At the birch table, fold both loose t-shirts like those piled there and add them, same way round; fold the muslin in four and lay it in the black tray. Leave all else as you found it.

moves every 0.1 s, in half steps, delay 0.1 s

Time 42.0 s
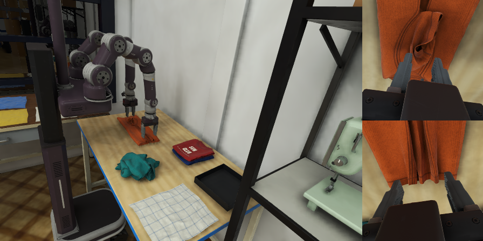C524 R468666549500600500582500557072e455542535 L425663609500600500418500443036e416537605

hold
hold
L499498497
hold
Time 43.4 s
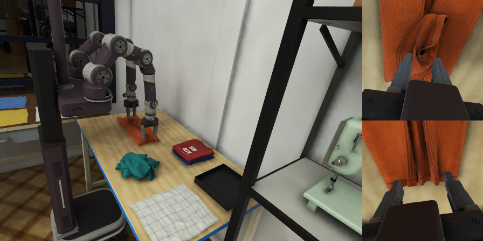C524 R469668549500600500582500557072e455543535 L426664610500600500418500443034e417538605

R498522499 L505518503
R498522499 L502520501
R498520499 L498522499
R498516499 L498520499
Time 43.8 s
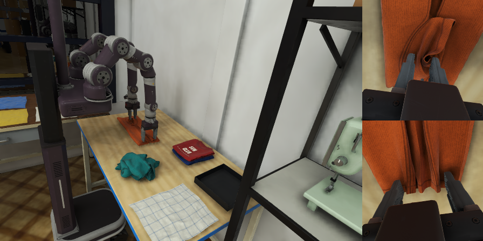C524 R469673549500600500582500557072e456548536 L428669611500600500418500443028e418542605

R498512499 L499518497
R499508497 L499510497
hold
R498504499
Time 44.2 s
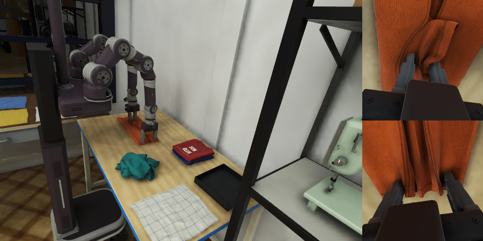C524 R469675549500600500582500557072e456550537 L428673610500600500418500443028e419546606

hold
R499504497500500500506 L500498500500500500490
R500504500 L498498499500500500490
R504504502500500500506 L496498498500500500490
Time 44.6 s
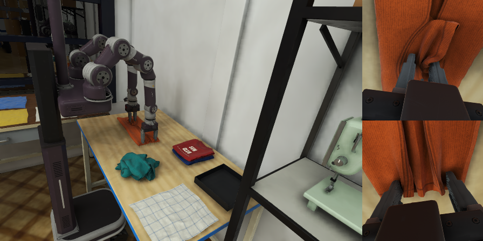C524 R469675549500600500582500557078e456550537 L428673611500600500418500443018e419546606

R505504503 L497498496500500500492
R505504503500500500505 L499498497500500500491
R505504503 L499498497500500500497
R504504502500500500506
